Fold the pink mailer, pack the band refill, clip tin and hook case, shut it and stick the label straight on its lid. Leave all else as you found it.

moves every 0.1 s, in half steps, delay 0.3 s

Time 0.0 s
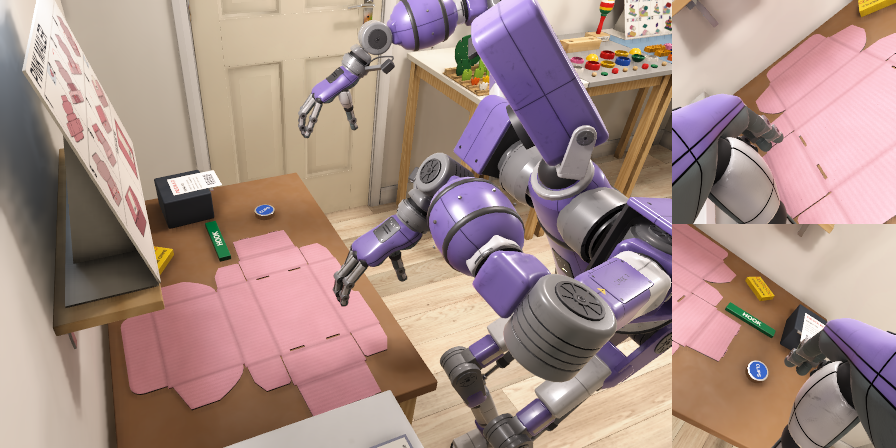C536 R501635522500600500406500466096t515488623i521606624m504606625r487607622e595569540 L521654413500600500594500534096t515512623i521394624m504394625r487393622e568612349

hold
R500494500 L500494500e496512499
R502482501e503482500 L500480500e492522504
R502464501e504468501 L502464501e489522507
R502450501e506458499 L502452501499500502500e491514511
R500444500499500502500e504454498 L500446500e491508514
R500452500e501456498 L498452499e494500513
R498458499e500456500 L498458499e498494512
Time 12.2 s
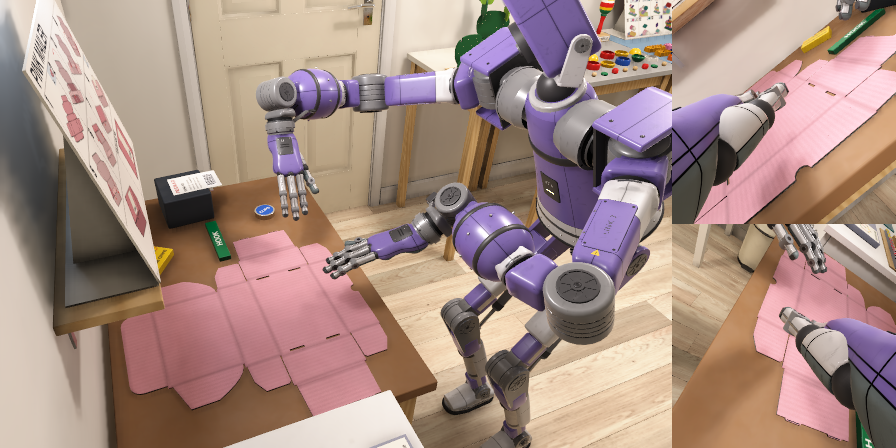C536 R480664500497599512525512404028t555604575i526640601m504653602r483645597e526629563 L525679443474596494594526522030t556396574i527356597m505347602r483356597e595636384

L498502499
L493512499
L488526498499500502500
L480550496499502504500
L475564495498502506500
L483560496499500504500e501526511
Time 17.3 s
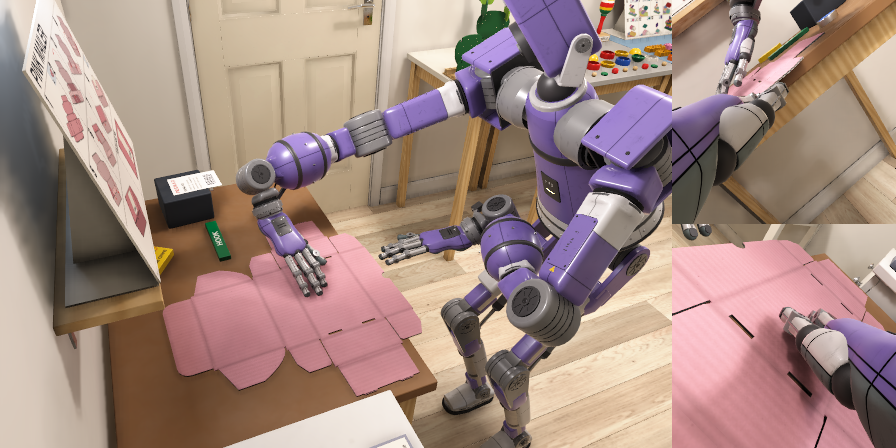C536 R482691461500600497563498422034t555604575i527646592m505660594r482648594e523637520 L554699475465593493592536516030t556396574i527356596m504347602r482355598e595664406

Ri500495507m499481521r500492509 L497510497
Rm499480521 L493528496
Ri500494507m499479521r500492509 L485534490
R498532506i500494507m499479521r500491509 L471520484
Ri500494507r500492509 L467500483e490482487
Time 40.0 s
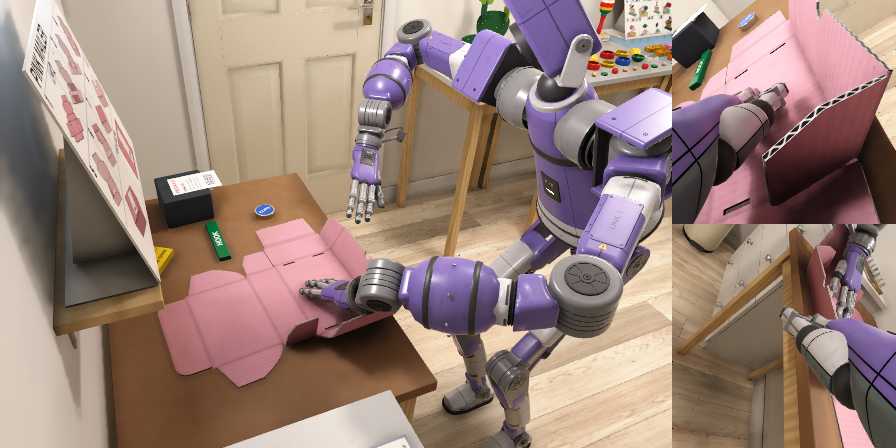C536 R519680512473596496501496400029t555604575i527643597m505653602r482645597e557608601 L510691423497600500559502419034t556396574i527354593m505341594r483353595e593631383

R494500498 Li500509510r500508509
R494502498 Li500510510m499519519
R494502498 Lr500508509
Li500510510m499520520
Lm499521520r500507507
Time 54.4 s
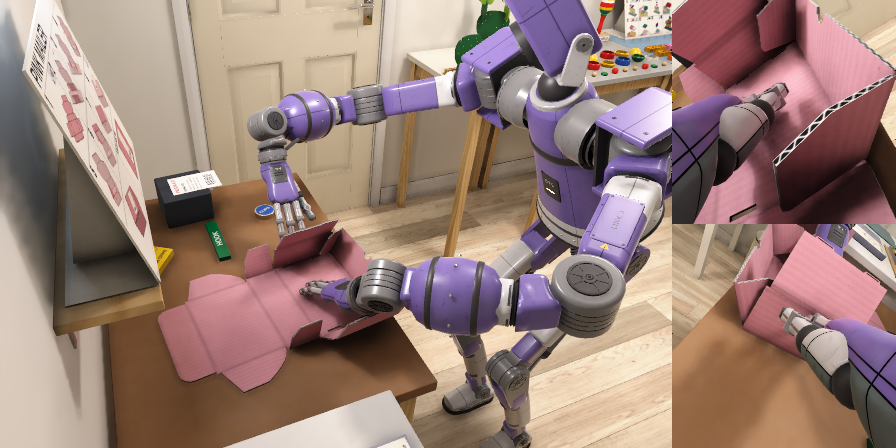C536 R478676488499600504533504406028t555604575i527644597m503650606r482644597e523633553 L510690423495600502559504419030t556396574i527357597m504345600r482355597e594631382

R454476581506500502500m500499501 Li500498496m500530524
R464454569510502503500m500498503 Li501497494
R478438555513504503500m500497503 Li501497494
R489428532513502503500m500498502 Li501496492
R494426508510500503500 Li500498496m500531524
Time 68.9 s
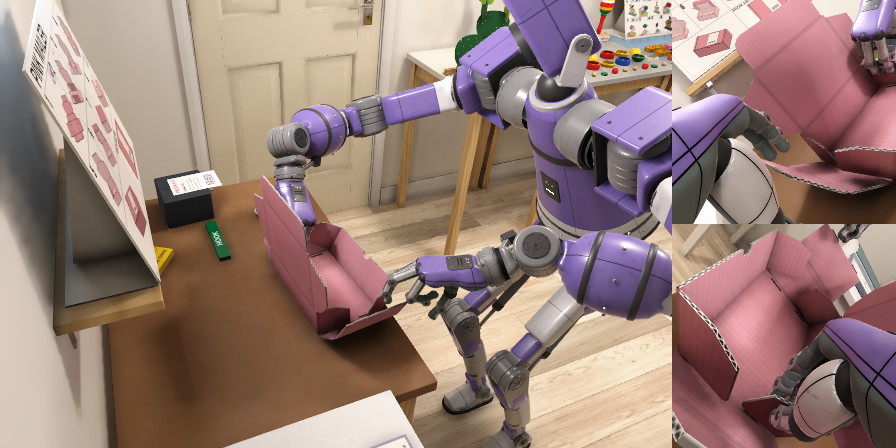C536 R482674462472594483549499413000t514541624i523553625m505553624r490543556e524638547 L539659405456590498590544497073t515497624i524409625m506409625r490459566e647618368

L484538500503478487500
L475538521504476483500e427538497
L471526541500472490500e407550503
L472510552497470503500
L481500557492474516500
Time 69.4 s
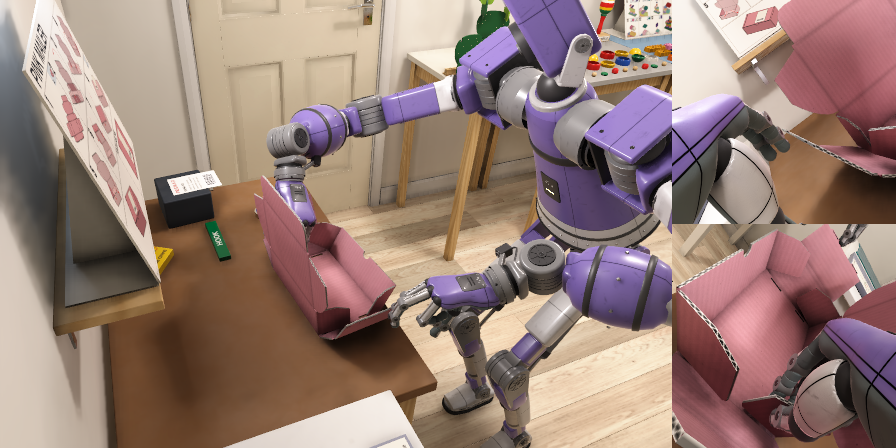C536 R482674462472594483549500413000t514541624i523553625m505553624r490543556e524638547 L539664398451586490585550518073t515497624i524409625m506409625r490459566e647622369

L492494551487480525500
L499494551486484530500
L505492553485488531500
R502510501 L503492559487488525500e447562542
R503514503 L495494563490486518500e432560555
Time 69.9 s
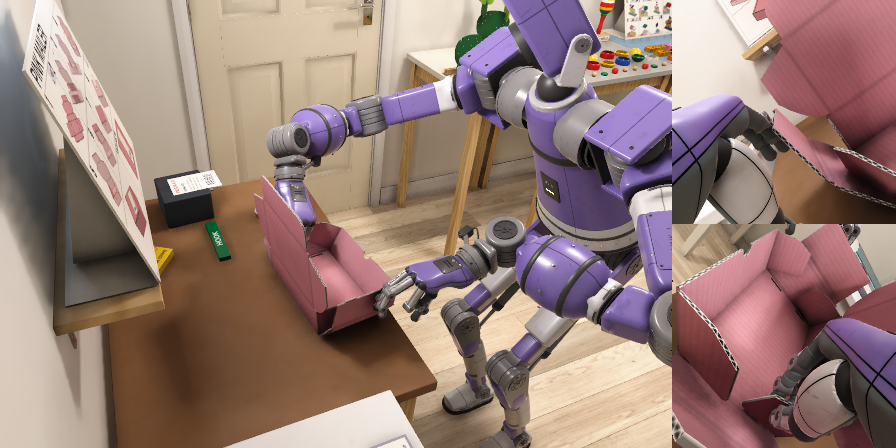C536 R482674462472594483549500413000t514541624i523553625m505553624r490543556e524638547 L534667410450583476575556535073t515497624i524409625m506409625r490459566e627637373

R503518503 L479498558495484509500e426550558
R503520505 L468502546498484499500e433544559
L460506529505490491500e454536550
R500516503 L457508511511498483500e473520530
L457508501516502477500
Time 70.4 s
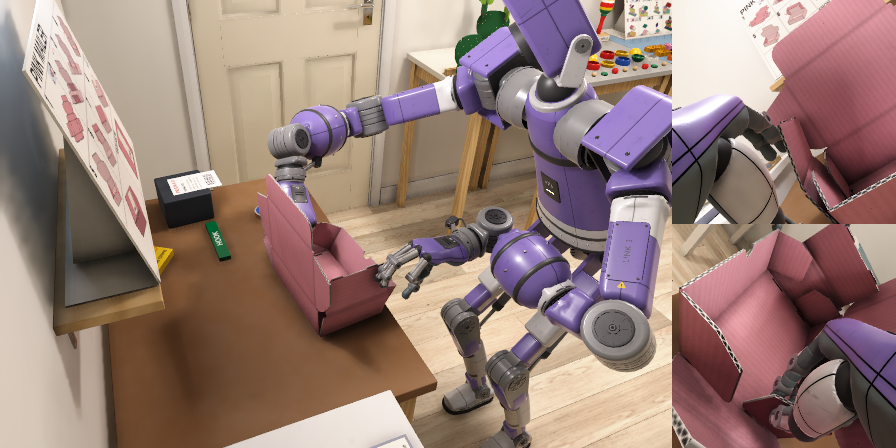C536 R482675462472594483549499413000t514541624i523553625m505553624r490543556e524638548 L533665424439569462558572537073t515497624i524409625m506409625r490459566e612653385

L464508499518504471500
Ri498488495m501492497 L473508498521506468500i501500501
L478508495522506467500
L481508495520504470500
L485508496513502477500t500500501i501501500m500499500e484486497
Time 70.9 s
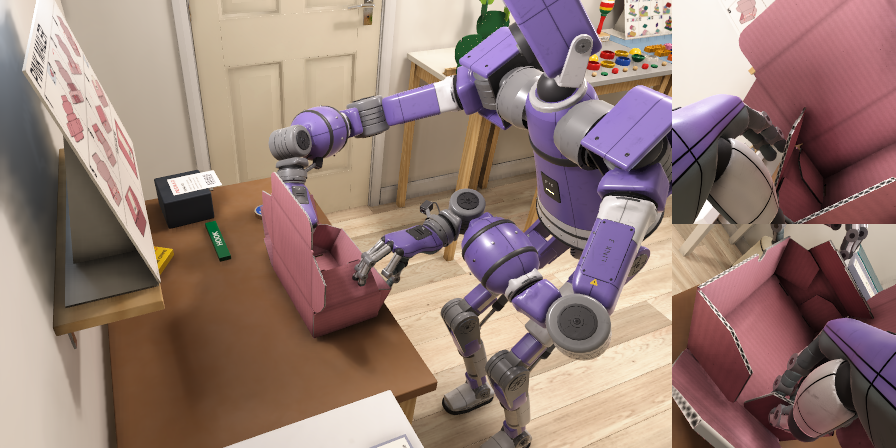C536 R483676462471594483549499413000t515541624i523554625m505553624r490543556e524639548 L524667428452581467567558546074t515498624i523409625m506409625r490459566e603657392

L491512498510502485500t500501500i501499500m500498500
Rt507523489m499491496 L495516496
L497524497502500494500t501500500
L497530497502500494500
L497532497i500499500m500499502
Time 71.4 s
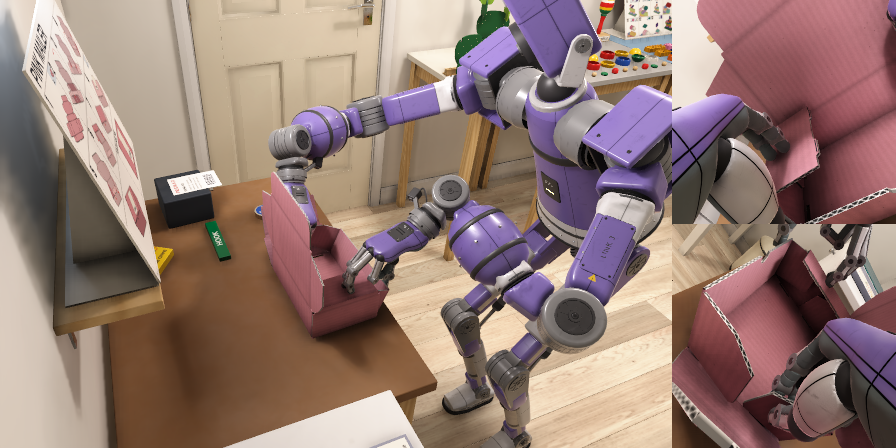C536 R482676462471594483549499413000t515541624i524554625m507553624r490543556e524639548 L520668428470594481579535550075t515499625i524409626m506408625r490459566e599654392

Lm501500503
hold
L497530495m501500504
Li501499500m501502504
Lt500495500i500505500m501507503
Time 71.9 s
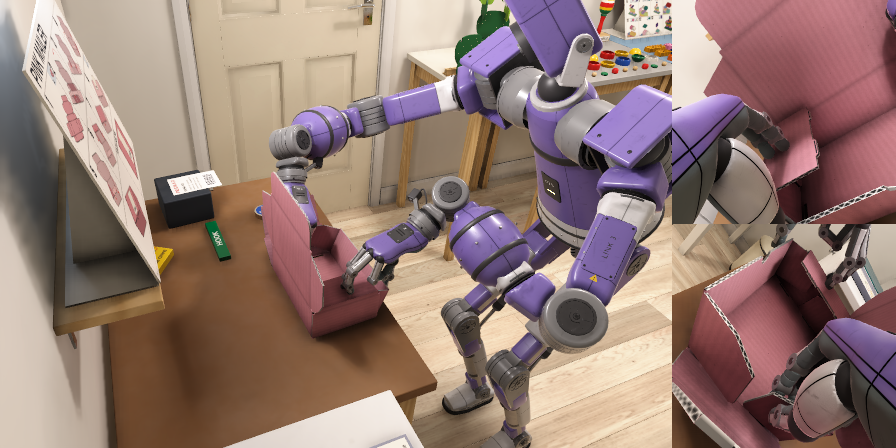C536 R482676462471594483549499413000t515541623i524554625m506553624r490543556e524639548 L520669428469593481578536550077t515499625i524407626m506407623r490459566e600655392

L492530494t500489500i500510500m501513502
L491530492t500489500i500511500
L492528494t500501500i500511500m501513502
L492530494i500512500m501513502
L492530494t500494500i500501500m500502501
L494530495t500487501i499501500m500502501r500500498
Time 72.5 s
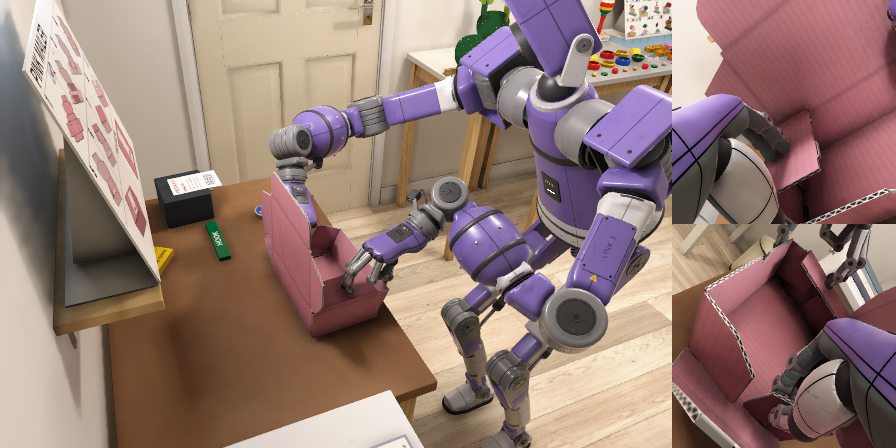C536 R482676462471594483549499413000t515541623i524554625m506553624r490543556e524639548 L520668428468593481578537550073t515499624i524411625m506410624r490459566e600655392

L494530495t500482501i499503500m500503501r500500497
L494528492
L492526491r500500497
L492526491r500500497
L492524491
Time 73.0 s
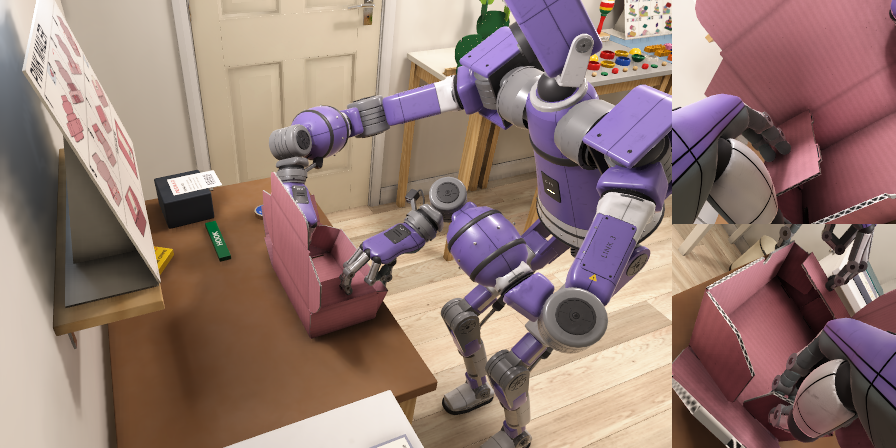C536 R483676462471594483549499413000t515541623i524554625m506553624r490543556e524639548 L519668427469593481579536550073t513500624i524412625m506410623r490459565e599654392

L494526492r500500497
L494530492
Ri497487494m499492497 L495532493
Lr500499497
hold
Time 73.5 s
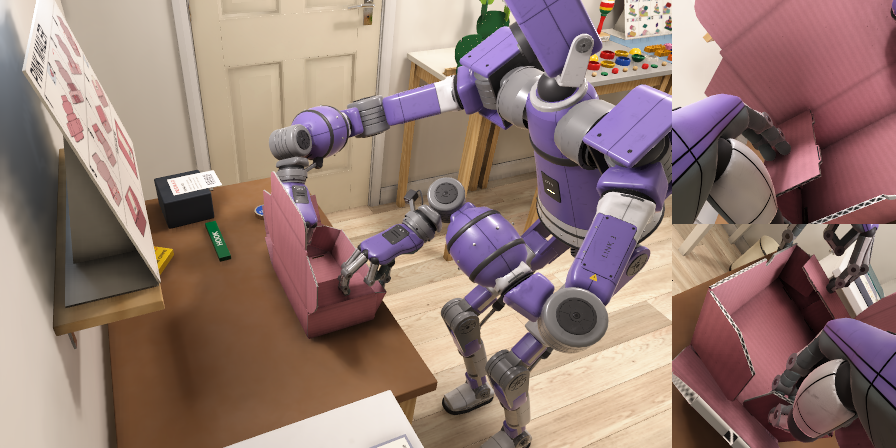C536 R483676463471594483549499413000t515541623i524554625m506553624r490543556e524639548 L518668427469593481579536550073t512499624i524413625m506410623r490459561e599654392

hold
Lr500499499
Lt503490501i500502500m500504502r500500502
Lt503495500i500498500m500501502r500501505
L495532493t503499500i500496500m500498502r500503507
Li500496500r500502507
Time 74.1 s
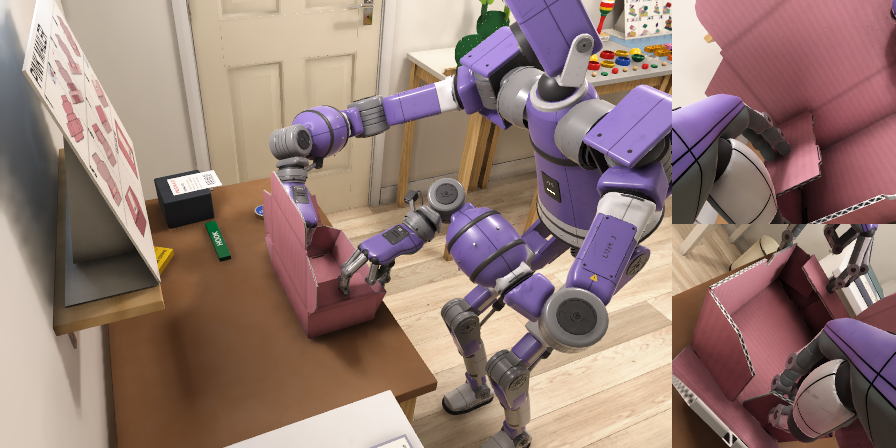C536 R483676462471594483549499413000t515541624i525553625m506553624r490543556e524639548 L518669427469593481579537550073t512499624i524413625m506410623r490458556e600654392

Li500496500m501498503r500500505
Lt503498501m501498504
L495530493506500489500t503497501m501498505
Lm501497505
L495532493t503496501m501497506
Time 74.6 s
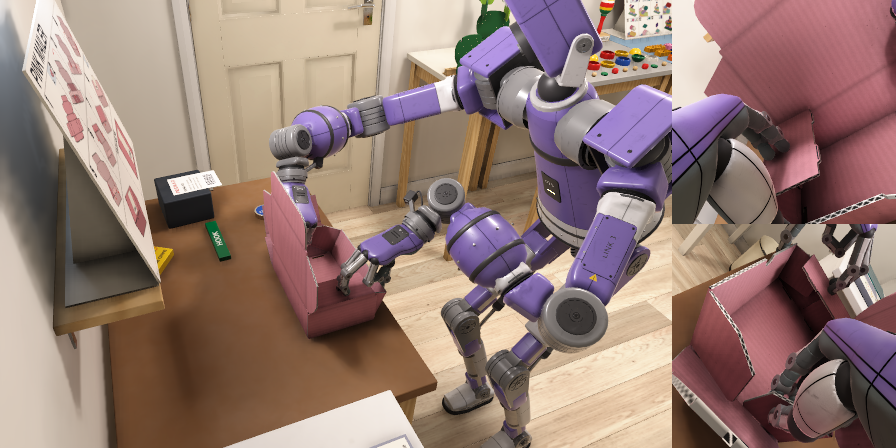C536 R483676462471594483549499413000t515541624i525553625m506553624r490543556e524639548 L518669427469593481579536550076t513500624i524408625m506409622r490460565e599654392

Li500501500m501496506
Lt503495500
Lt503495500
Lt501497501i500501501m500501502
Lt500494501i500504500m499509499r500500499
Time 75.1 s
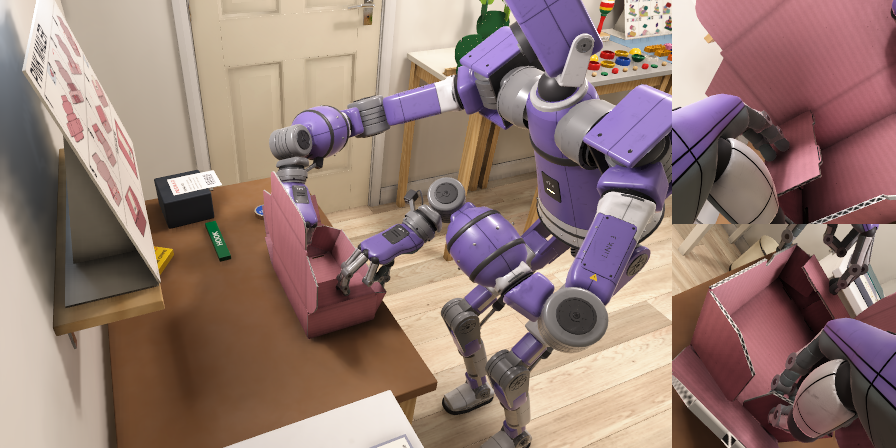C536 R483676463471594483549499413000t515541624i525554625m506553625r490543556e524639548 L518668427469593481579537550078t515500624i524408625m506407625r490460566e599654392

Lt500489501i500506501m499514499r500500497
Ri496486493m500493497 Lt500487501i500507501m499515499
Li500507501r500500497
Lr500500497
hold
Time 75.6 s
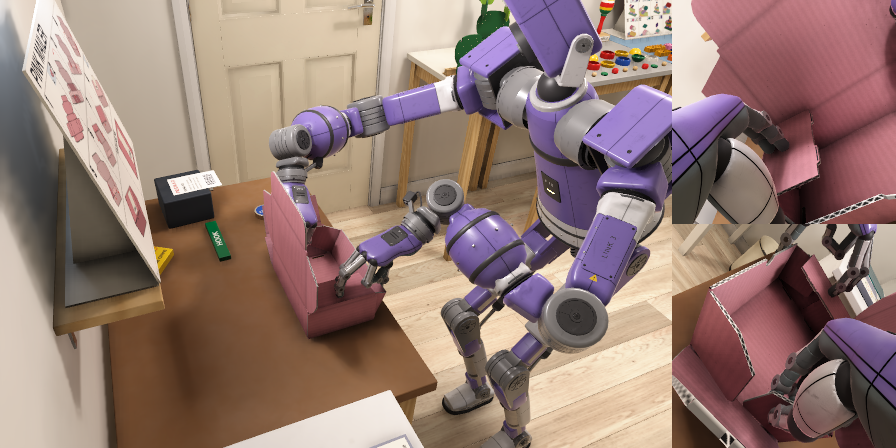C536 R483676462471594483549499413000t516541624i525554625m506553625r490543556e524639548 L518669427469593482579536550081t515500624i524408625m507400625r490460564e600654392

Lr500500497
hold
Lr500499497
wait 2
Lr500499498
hold
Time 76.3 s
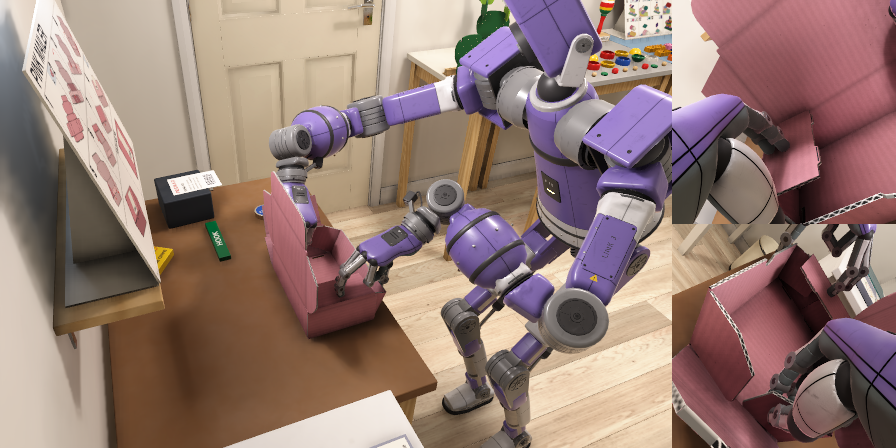C536 R482676462471594483549499413000t516541624i526553625m506553625r490543556e524639548 L518669427469593482579536549080t514499625i524408625m507401624r490459558e600654392

hold
hold
hold
Lt501483500i499509500m499515500r500499500
Lt502474499i499514500m499520500
Lt502473499
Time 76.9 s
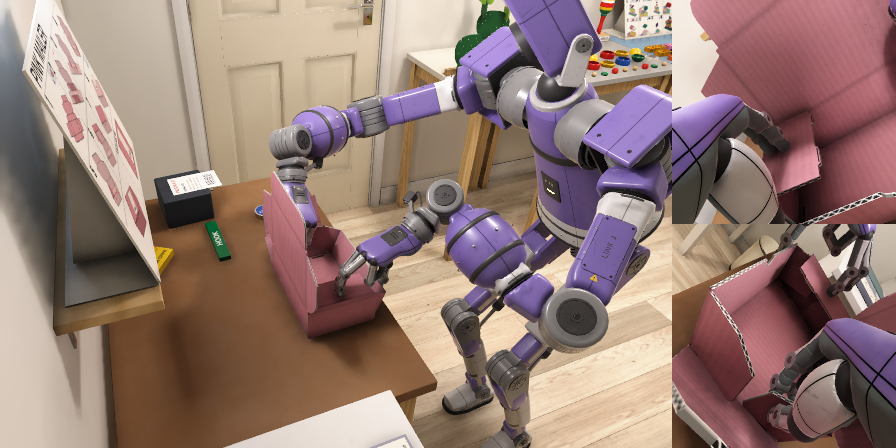C536 R482676462471594483549499413000t516541624i526553625m506553625r490543556e524639548 L518669427469593482579536549079t514499625i524408625m507401624r490458556e600654392

hold
hold
hold
hold
Ri494485493
hold
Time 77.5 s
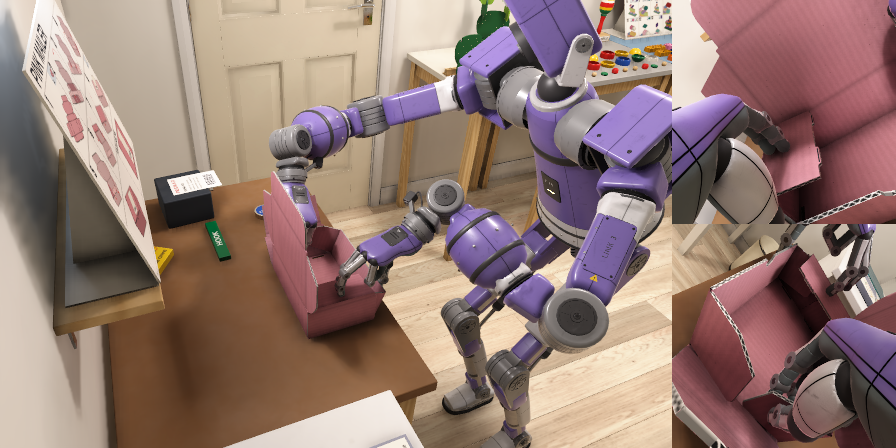C536 R482676462471594483549499413000t516541624i526553625m506553625r490543556e524639548 L518669427469593482579536549077t514497625i524409625m507402624r490457556e600654392

hold
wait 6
R500520500 Lt502476499
R500524500 Lt501485500i499507501m499513501r500501503
R500526500 L498522493502498494500t501498500i500500501m499507501r500503507
L498516493500498497500t501503500i500496500m499504502r500502506
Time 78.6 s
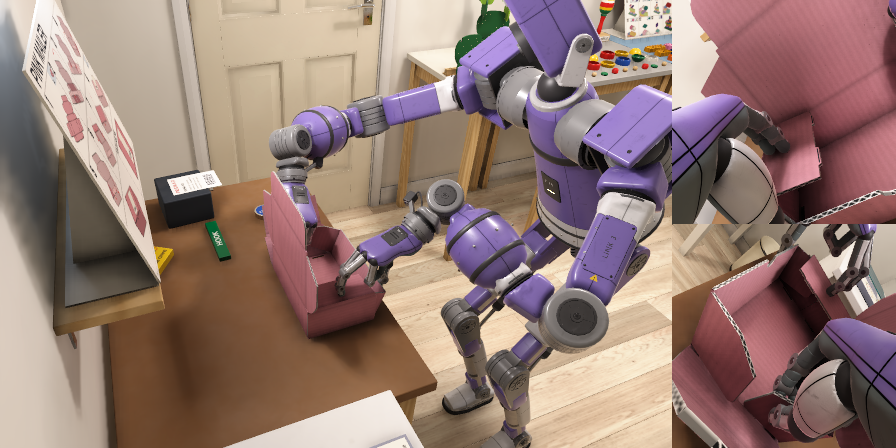C536 R483676463471594483549499413000t515541623i523554625m506553625r490543556e524639548 L518669427469593482579536549076t514497625i524410625m508402624r490457556e600654392

R499524502t503523490i498489496m499490495 L498508493498498499500t501504500r500501506
L499502494499498502500t501503500i500496500m498505502r500500504
L499502494
Li500501500m498502501
Lt500494501i500504500m499503500
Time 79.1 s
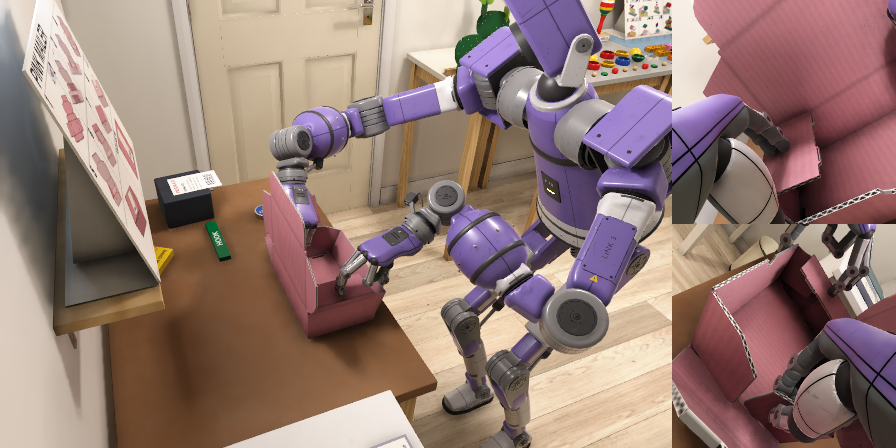C536 R483676462471594483549499413000t515541623i523554625m506553624r490543556e524639548 L518669427468593480579538549080t515500625i524407626m508403625r490459563e600655392

Lt500488501i499507500m500506500r500500497
Lt500482501i499509501m500509500
Lr500500497
Lt500487499i500508500m500510499r500500497
Lt500490499
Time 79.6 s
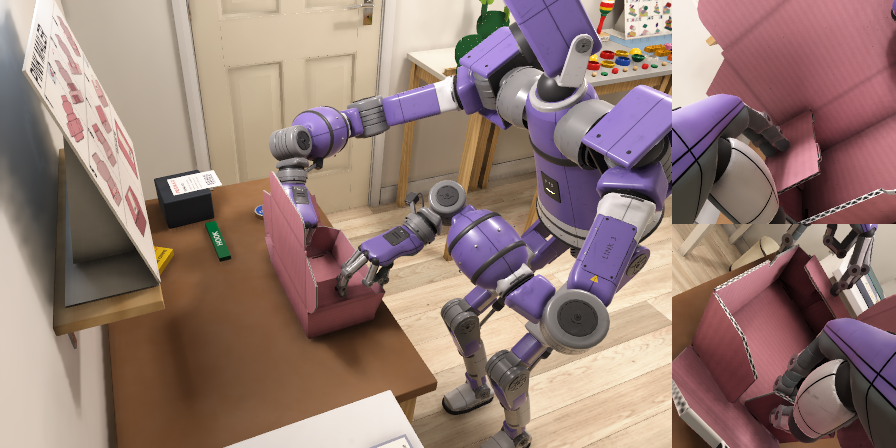C536 R483676462471594483549499413000t514541623i522554625m506553624r490543556e524639548 L518669426467592480578539549077t516498625i524408626m506404625r490459565e600655392

L498508496t500491499i500507500m499510500r500500497
L497508495t500489498i500510499m499513499r500499497
Lt500488497i500511499m499513499
L497510495500498497500t500487497i499511499m499514499r500499497
L495510493t500492499m500512500r500499498
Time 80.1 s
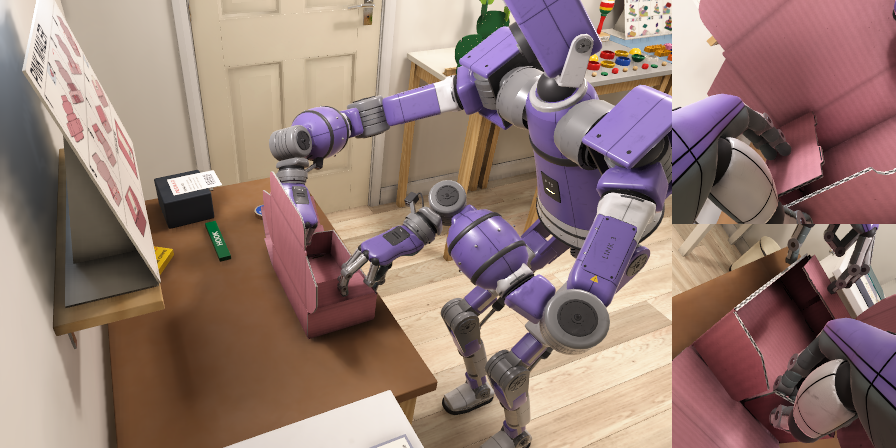C536 R483676462471594483549499413000t514541623i522554625m506553624r490543556e524639548 L518669426467592480578539549059t516485625i524414626m507409625r490459560e600655392

Lt500498500i500502500m500509501r500499500
L494512492r500500502
L494514492
hold
L495516493t500496499m499504500
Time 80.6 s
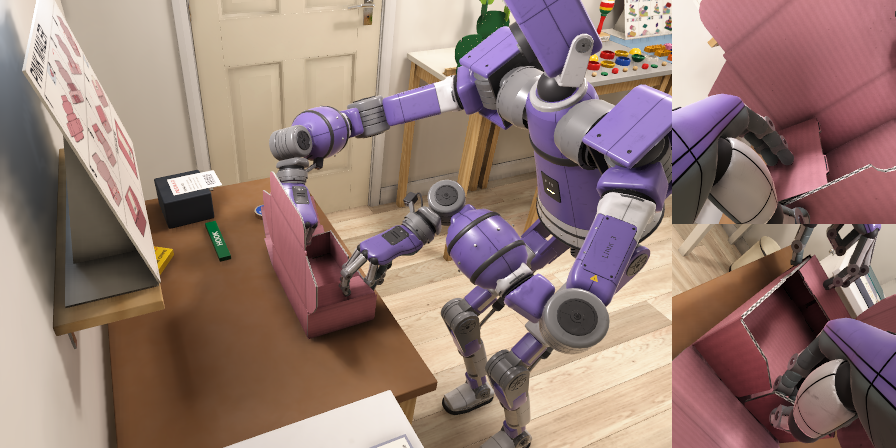C536 R483676463471594483549499413000t514541623i522554625m506553624r490543556e524639548 L517668426467592479578539549046t516482624i523426625m507416625r490458557e600654392

Lt500497499i500499500
Lt500498500i500498500m500503501r500501502
Lt499500500i500496500m500502501r500501505
Lt500502500i500496500m500501501r500501506
Lr500501505
hold
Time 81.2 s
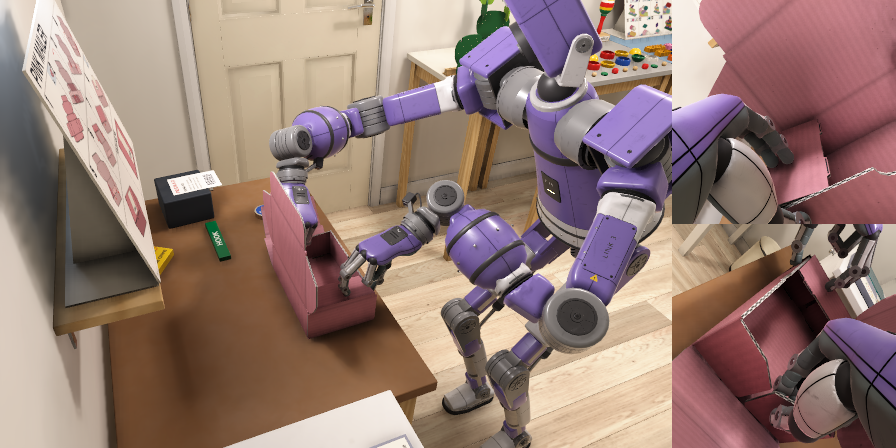C536 R483676463471594483549499413000t514541623i522554625m506553624r490543556e524639548 L517668425466592479578540549049t515485624i523424625m506418624r490458559e600654392

Lt500500501m499501502
hold
hold
L496520499t500499500m499501502e501498498
L495526503m500501503
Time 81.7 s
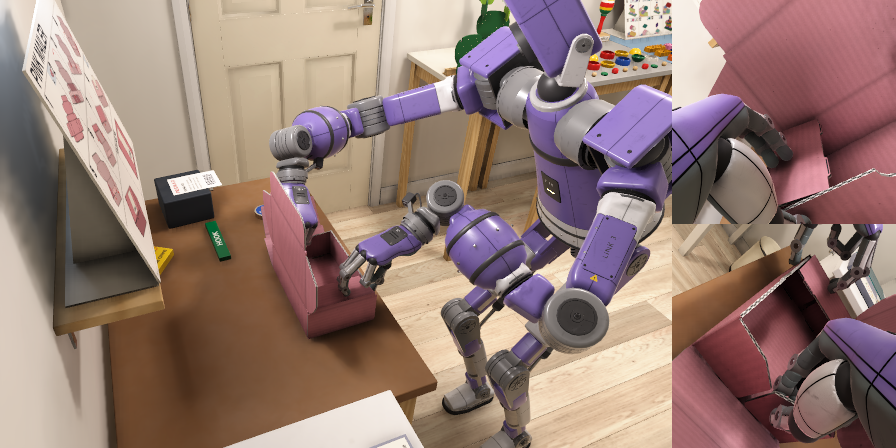C536 R483676463471594483549499413000t514541623i522554625m506553624r490543556e524639548 L517668425466592479578540549053t515488624i523420625m507419624r490460566e600654392

L495532503t500498500
L496532499
L497524495m500504501
Lm499504500
Lm498504500
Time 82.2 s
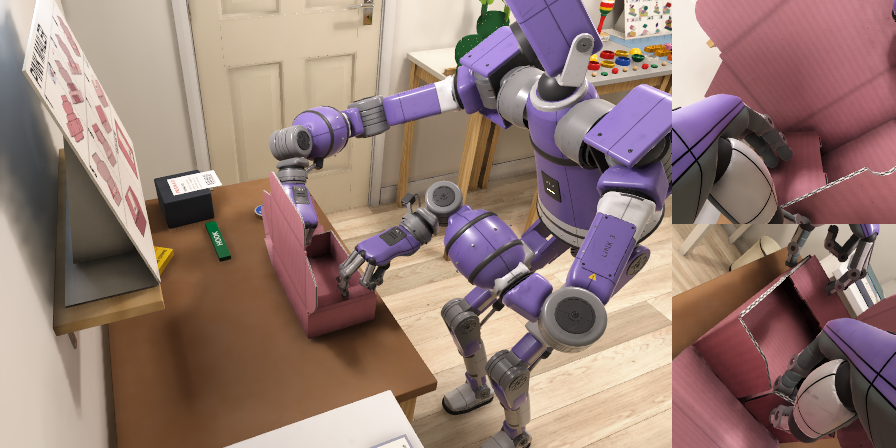C536 R483676462471594483549499413000t514541623i522554625m506553624r490543556e524639548 L516670427466592479578540549054t515488625i523420625m507417626r490460566e599654392

Lm498505499
R499522502
R497518500 Lt501497500
R497512500 L499512494m498506499
R497508500 Lt502497499
R496504499
Lm498507499
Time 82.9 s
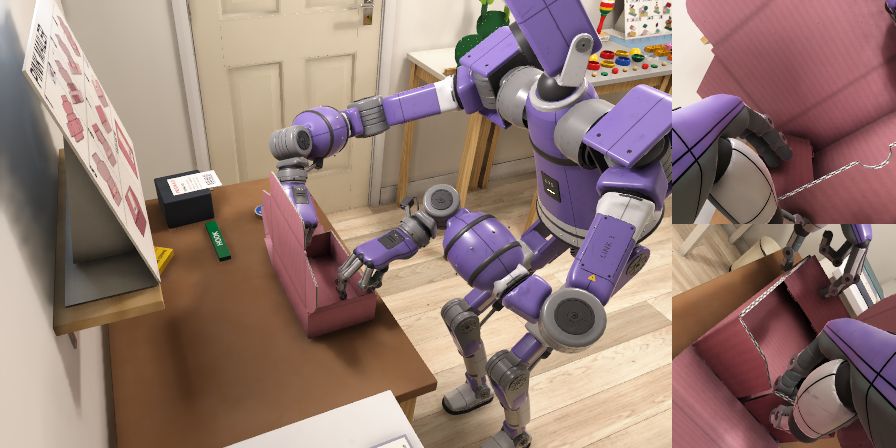C536 R483676463471594483549499413000t514541623i522554625m506553624r490543556e524639548 L516671427467592480578539549054t514488625i523420625m507417626r490460566e600655393

Lt502496500
hold
Lm498508499
hold
R496502499 Lt503496500
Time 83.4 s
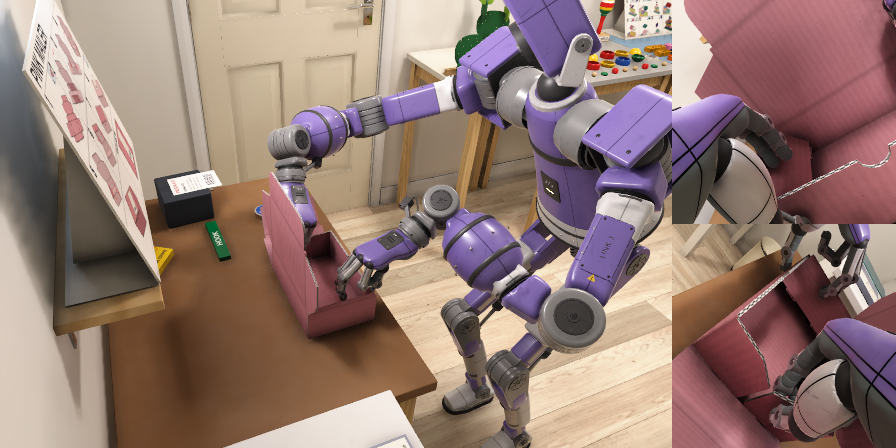C536 R482676462472595484549500413000t514541623i523554625m506553625r490543556e524639548 L516672427467592480578539548054t514488624i523420625m507418626r490460566e600655393

R496500499 Lm497508498
hold
Rt503522490i498488494m499488493 Lt503495501m498508499
hold
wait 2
Rt503520491i499490496m500489494
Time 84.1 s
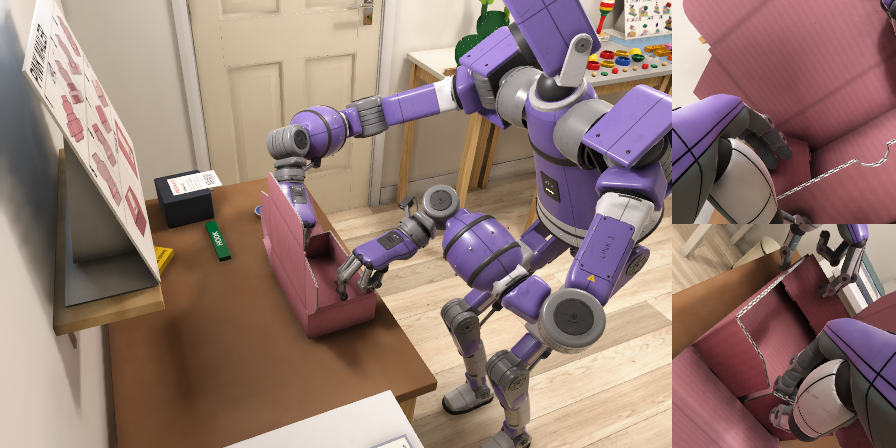C536 R482675462472595484549500413000t514541623i523554625m506553625r490543556e524638547 L516672427467592480579538548053t514488624i523420625m506419625r490460566e600655393

Rt501509497i500495499m500495498
Rt500499500i499500500m499500500
Ri499501500m499501500
Rt500499500i499502500m499502500
Rt500498500i500502500m500502500 Lm499506499
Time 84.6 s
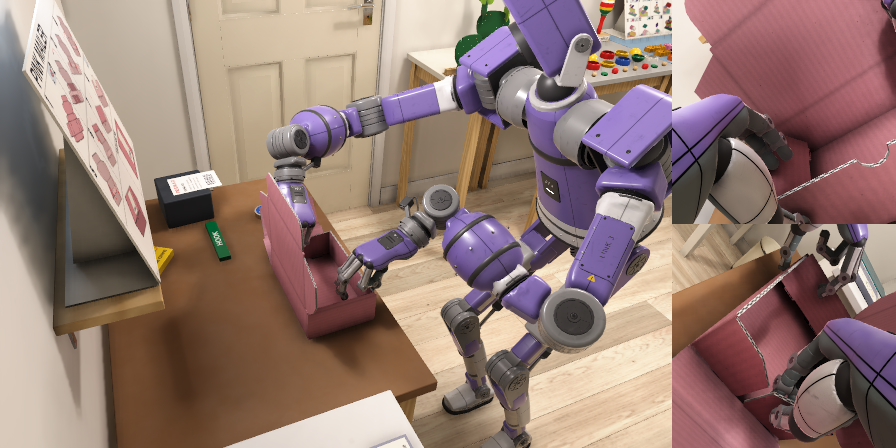C536 R482675462472595484549500413000t514541623i524554625m507554625r490543556e524638547 L516672427467592480579538548052t515487625i523420625m506420625r490460566e600655393

Rt500496500i500504500m500504500
Rt501491500i500508500m500508500r500498504 Lt503496499
Ri501507500r500497506 Lm500501500
Rm501505500r500498507 Lt501499499
Rr500499506 Lm500499501
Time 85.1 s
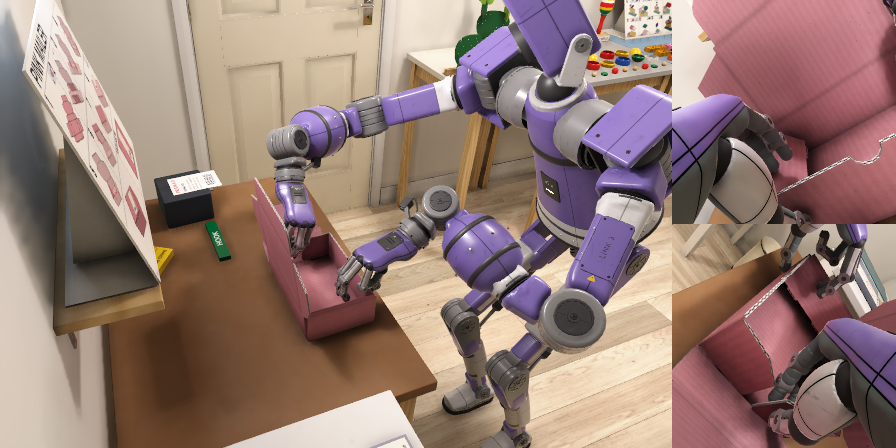C536 R482676462472595484549500413005t514538624i523557625m505557625r490543556e524638547 L516672426468592480579538549048t516485625i523420625m505423624r490460566e600655393

Rt500499500r500500504 Lt500501500
Rr500500503 Lm500498500
Lt500501500m500498500
Lt499501500
Rt500499501 Lm500498500
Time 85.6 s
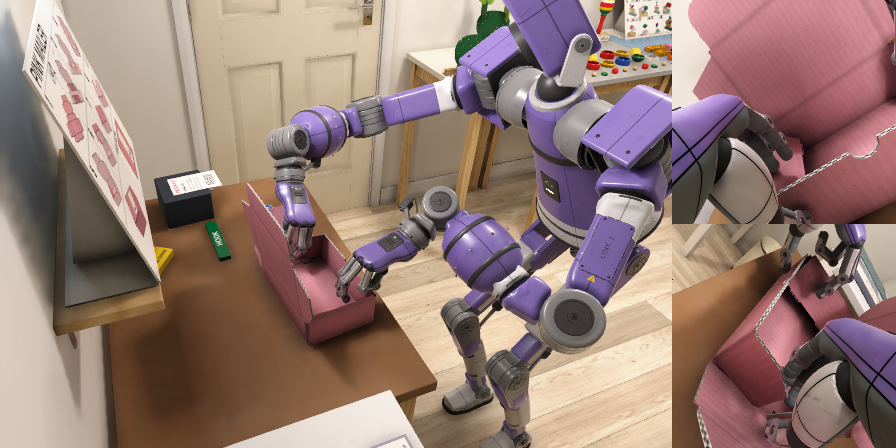C536 R482676462472595484549500413019t515530624i523564625m506564625r490540564e524638547 L516672426468592479578538549048t517485624i523420625m506423625r490460566e600655393

Lt498502501m500498501
hold
Lt499501500m501499501
R500500500
R503498500
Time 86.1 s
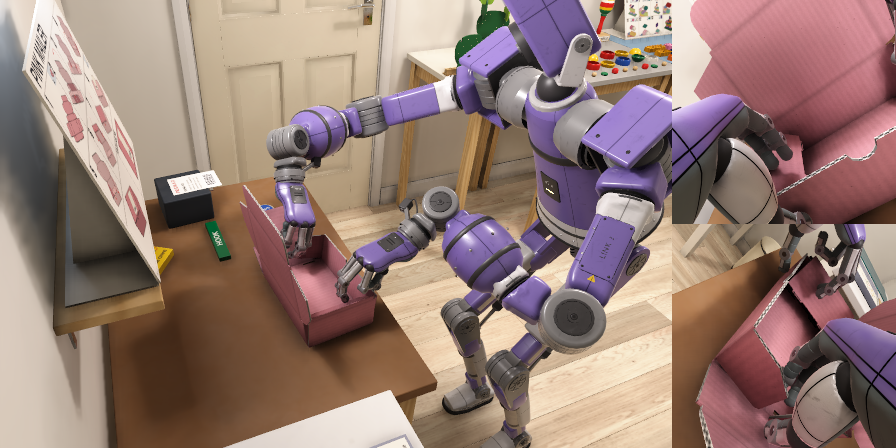C536 R482676462472595484549500413020t515529624i523564625m507564625r490541566e524638547 L516673426468592479578538549051t516486624i523420625m506420625r490460566e600655393

hold
hold
R498500499 Lm499500500
R491500492500502500500
R481498485500504500500
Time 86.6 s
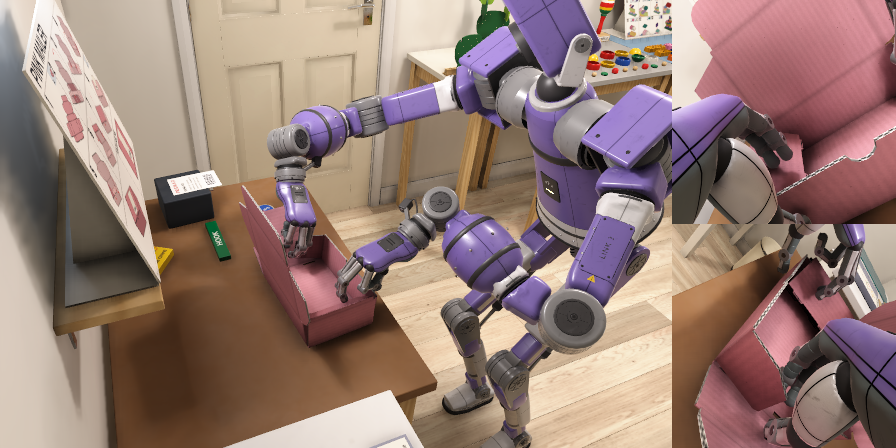C536 R482675462472595484549500413020t515529625i523564625m507564625r490541566e524638547 L516673426468592479578538549052t515487624i523420625m507419625r490460566e600655393

R478498482
R478498482500502500500
R481498482
R484498484
R492500491
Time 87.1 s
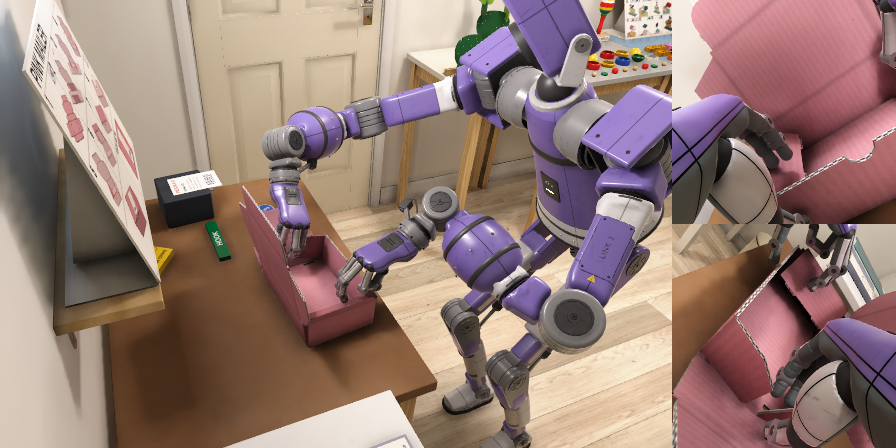C536 R479675460472595484548499412020t515529625i523564625m507564625r490541566e523638544 L516673426468592479578538549053t515487624i523420625m506419625r490460566e600655393

R495500496
Lm499501500
Rt500504500i500498500m500497500
Rt500506500i500495500m500495500
Rt500506500
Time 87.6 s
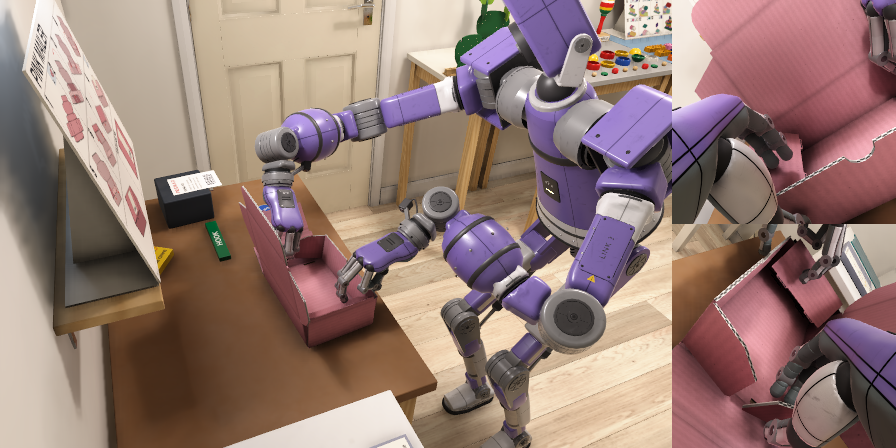C536 R476675457472595484547499412020t515529625i523564625m507564625r490541566e522637539 L516673426468592479578538549053t515487624i523420625m506419625r490460566e600655393

Rt500506500i500495500m500495500 Lm500502500
Rt500506500i500495500m500495500
Rt500506500i500495500m500495500
Rt500506500i500495500m500495500
Rt500501499i500495500m499500500
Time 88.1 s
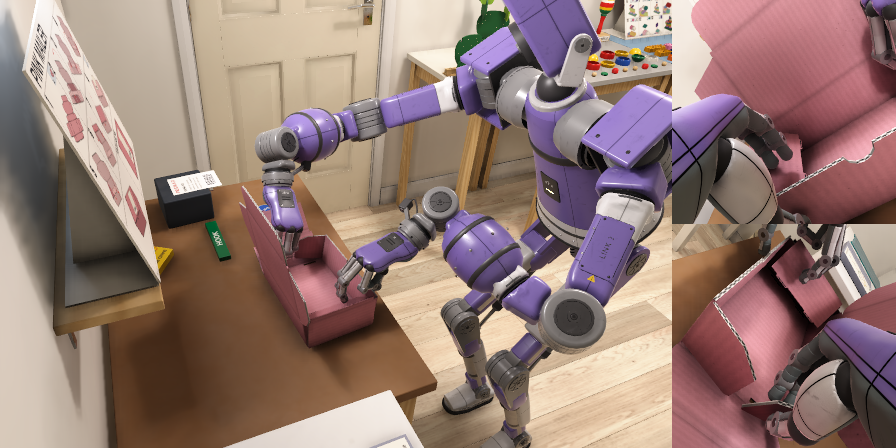C536 R476674457472595484547500412007t515536625i524559625m507558625r490541566e522637539 L516673426468592479578538549053t515487624i523420625m506419625r490460566e600655393

Rt501508497i500498499m499497498
Rt502517493i499495497m499492495r500500498
Rt503526489i498491495m499487493r500500497
Rt503526488i497489495m499486493
R500500500t503525489r500500497 Lm500503500
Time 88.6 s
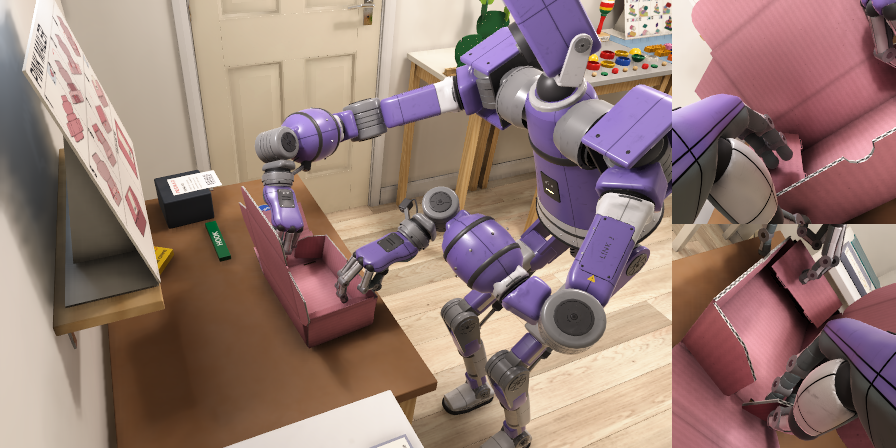C536 R476674457472595484547500412000t515540625i524553625m506557626r490541566e522637539 L516673426468592479578538549053t515487624i523420625m506419625r490460566e600655393

R505504497r500500497
R512510495t504524489
R514518496r500500497
R511524499
R506520499
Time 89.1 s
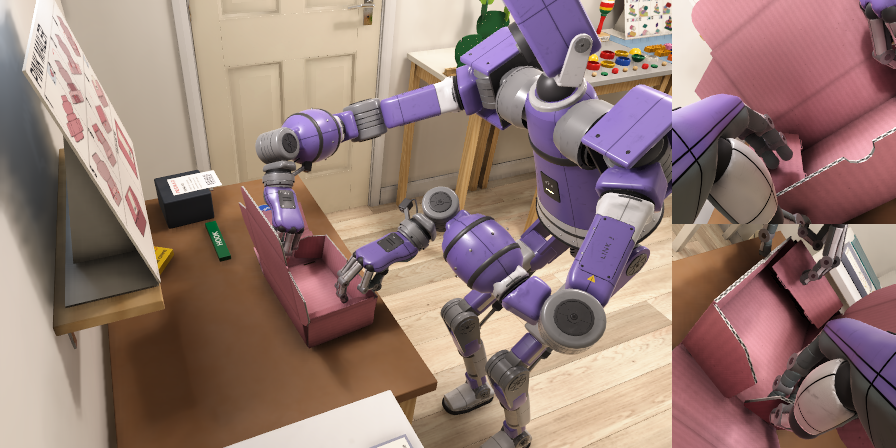C536 R477675456472595484547499412000t514542624i523553625m505555625r490541561e522637539 L516673426468592479578538549052t515487624i523420625m506419625r490460566e600655393

Rm501489495r500501498 Lm500502500
hold
hold
R500516503i497488494m498490495r500501498 L497504497505504494500t500501500i500498500m500500501
R500518503 L494508498509508486500m499500500
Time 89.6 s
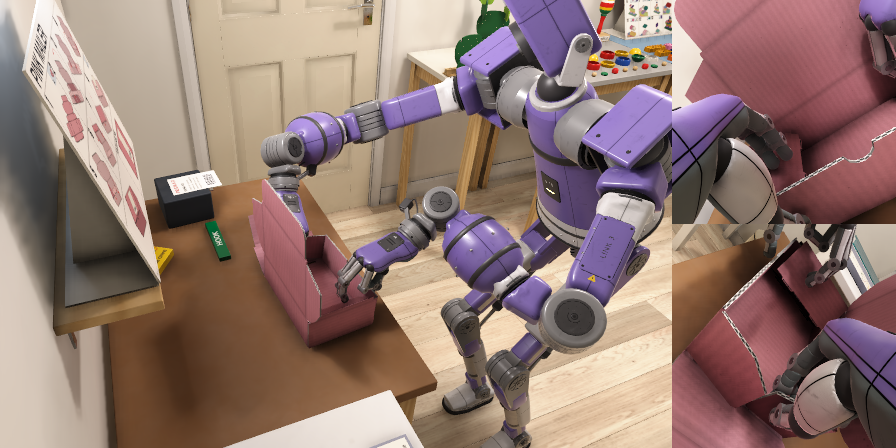C536 R479677456471594484547499412000t515542624i523554625m506554624r490541558e523639540 L516673426468592479578538549052t515487624i523420625m507420625r490460566e600655393

L491510495513512477500m500499500
L488516495517514470500t500502500i500498500m499498500
L485520496517516467500
L483522496516518464500m499497500
L484524497515516469500
